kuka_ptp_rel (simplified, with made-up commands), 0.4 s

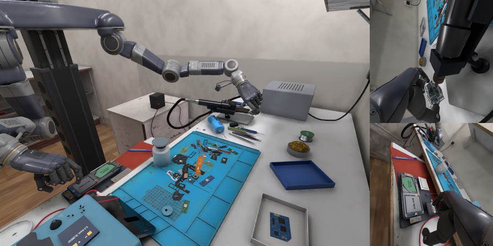R joints 20 -6 18 116 46 -94 -77, 360 -254 762, 20 1 -98, 66 74 14, 42, tips 15 7 117, 15 85 119, 7 43 74, -10 40 66, -21 39 59. L joints 38 64 -33 30 68 -57 -105, 711 447 816, 49 30 -82, -53 85 0, 39, tips 15 -10 113, 15 -82 112, 6 -45 63, -10 -43 56, -22 -42 51. Torso joints 506. Base. Camera 881 -358 1149, -52 73 -45, 82 57 -4

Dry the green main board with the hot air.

R: PTP_REL {A1 -0.01, A2 -0.03, A3 -0.01, A4 -0.06, A5 0.00, A6 0.07, A7 -0.05}
R: GRIP(41.4)
L: PTP_REL {A1 0.85, A2 0.05, A3 -0.93, A4 0.12, A5 1.04, A6 -0.18, A7 -0.42}
L: GRIP(23.4)
